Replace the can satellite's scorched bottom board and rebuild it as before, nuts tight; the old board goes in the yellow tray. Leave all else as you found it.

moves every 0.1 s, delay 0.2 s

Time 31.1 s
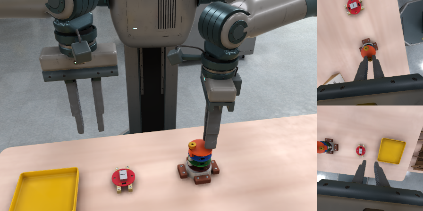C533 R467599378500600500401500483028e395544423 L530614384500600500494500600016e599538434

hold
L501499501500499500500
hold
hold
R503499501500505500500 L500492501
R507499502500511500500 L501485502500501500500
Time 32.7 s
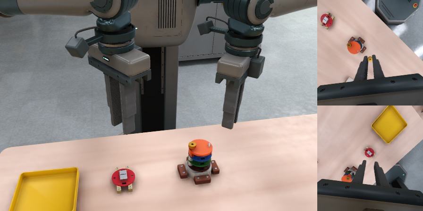C533 R485599380500600500437500578028e408540419 L543606392500600500559500581016e611536441

R536499505500564500500e534491496 L534499522500566500500e531509521
R536499505499564500500 L534499523500566500500e529508522
R536499505499564500500 L534499523500566499500
R535499505499564500500 L533499523500566499500
R536499505500564499500 L533499522500566500500
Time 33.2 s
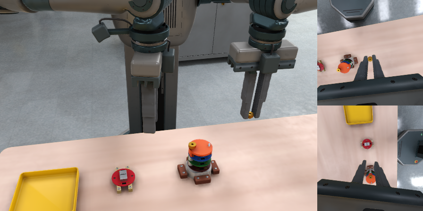C533 R499599381499600500517500598028e421536417 L556606400499600500600501506016e624540449

R535499504500564500500 L533500522501566500500
R535500504500563500500 L533505522501566500500e526511526
R533503504499560500500 L532513521500564500500
R528513504499551500500 L529530519500558500500
R521523504499540500500 L524546516500549500500
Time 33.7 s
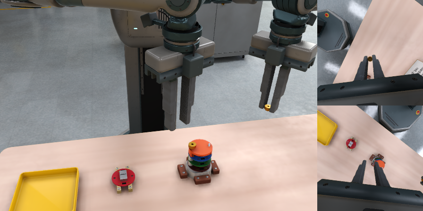C533 R513599382499600501586500552028e434533417 L569607408500600500568500427016e635544459

R513527502500526499500 L516558512500535499500
R507525501500515499500 L510560508500522499500
R502516501 L504551505
L501537503
R499502502 L500521502
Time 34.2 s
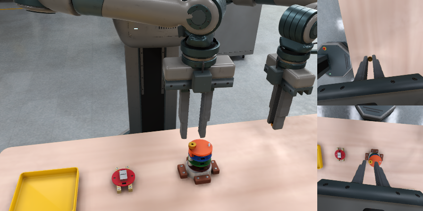C533 R520608383500600501600500509028e441536416 L578625413500600501520500402016e643554467

hold
L499503501
hold
hold
hold
